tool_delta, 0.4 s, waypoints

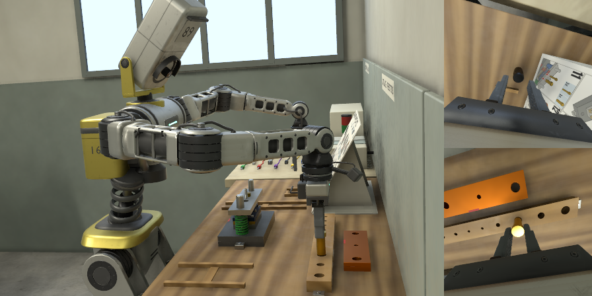R 195 403 1216, 0 100 0, -21 0 -98, 25. L 264 414 1974, 0 100 0, 98 0 -21, 41. Base. Camera 485, -1 16 99, 100 7 0

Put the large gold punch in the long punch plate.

R410412429499500448475 L500500500 B500500500
